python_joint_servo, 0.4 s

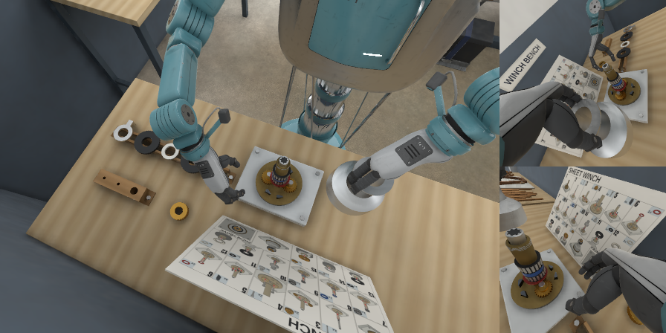R joints 37 30 -35 83 66 -72 7, 479 -147 123, -37 32 -87, 86 47 -20, 55, tips 15 12 125, 22 82 126, 5 82 126. L joints 53 47 -57 128 52 -74 29, 405 123 241, 0 1 -100, -76 65 0, 62, tips 15 -6 125, 21 -84 125, 4 -81 124. Torso joints 438. Base. Camera 643 -20 725, -32 -17 -93, -39 92 -4
right.servo_j([0.645, 0.521, -0.610, 1.455, 1.145, -1.251, 0.121])
right.gripper.move(0.055)
right.move_thumb(0.015, 0.012, 0.125)
right.move_index(0.022, 0.082, 0.126)
right.move_middle(0.005, 0.082, 0.126)
left.servo_j([0.922, 0.824, -0.997, 2.231, 0.907, -1.297, 0.506])
left.gripper.move(0.062)
left.move_thumb(0.015, -0.006, 0.125)
left.move_index(0.021, -0.084, 0.125)
left.move_middle(0.004, -0.081, 0.124)
torso.move(0.438)
base.move(0.000, 0.000, 0.000)

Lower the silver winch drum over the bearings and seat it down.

right.servo_j([0.643, 0.522, -0.609, 1.458, 1.146, -1.250, 0.121])
right.move_thumb(0.015, 0.011, 0.125)
left.servo_j([1.138, 0.472, -1.019, 2.195, 0.802, -1.722, 0.927])
left.gripper.move(0.047)
left.move_thumb(0.018, -0.051, 0.115)
left.move_index(0.020, -0.054, 0.120)
left.move_middle(0.005, -0.067, 0.121)
